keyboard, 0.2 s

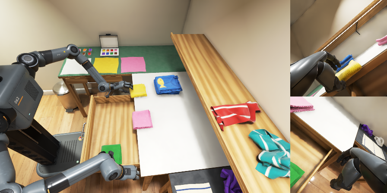R -56 917 175, -17 99 -2, 98 17 13, 55, tips 17 11 123, 27 82 125, 6 83 124, -16 82 121. L -88 892 809, 78 62 11, -61 79 -9, 44, tips 17 -16 123, 26 -77 124, 6 -78 125, -13 -40 67. Base. Camera 1721, 4 77 64, 100 -5 0

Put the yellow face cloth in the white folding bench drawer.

R> x1 L> d5 f6 w1
